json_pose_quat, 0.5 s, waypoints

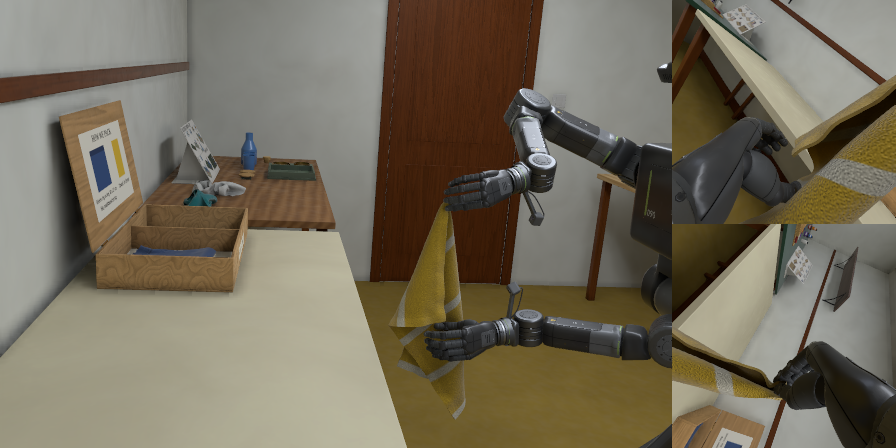R 566 -2 1140, 89 -33 -30, 35 94 2, 0, tips 17 43 124, 23 53 127, 5 49 126, -13 47 122, -28 49 109. L 579 6 837, 86 -48 -15, -49 -87 0, 56, tips 15 -11 124, 21 -82 125, 4 -82 125, -13 -83 122, -28 -85 109. Base. Camera 940 1459 1447, -8 -97 -24, -100 7 5
{"right": {"position": [0.566, -0.002, 1.140], "rotation": [0.581, 0.150, 0.794, -0.097], "gripper": 0.000, "thumb": [0.017, 0.043, 0.124], "index": [0.023, 0.053, 0.127], "middle": [0.005, 0.049, 0.126], "ring": [-0.013, 0.047, 0.122], "little": [-0.028, 0.049, 0.109]}, "left": {"position": [0.579, 0.006, 0.837], "rotation": [0.162, 0.735, -0.192, 0.630], "gripper": 0.056, "thumb": [0.015, -0.011, 0.124], "index": [0.021, -0.082, 0.125], "middle": [0.004, -0.082, 0.125], "ring": [-0.013, -0.083, 0.122], "little": [-0.028, -0.085, 0.109]}, "base": [0.000, 0.000, 0.000]}

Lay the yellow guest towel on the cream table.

{"right": {"position": [0.566, -0.001, 1.140], "rotation": [0.582, 0.150, 0.793, -0.098], "gripper": 0.001, "thumb": [0.021, 0.082, 0.099], "index": [0.018, 0.026, 0.113], "middle": [0.005, 0.036, 0.119], "ring": [-0.013, 0.048, 0.122]}, "left": {"position": [0.580, 0.007, 0.890], "rotation": [0.174, 0.724, -0.201, 0.636]}}
